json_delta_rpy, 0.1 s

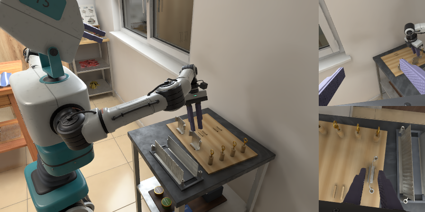R 564 -266 121, -9 -38 -92, -98 22 0, 29. L 377 251 464, 78 -46 -42, -51 -86 -1, 128. Base. Camera -84 -820 719, 53 68 -50, 79 -61 0

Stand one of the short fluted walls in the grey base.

{"right": {"position": {"x": -0.6, "y": -0.8, "z": -10.0}, "grip": 0.16}}
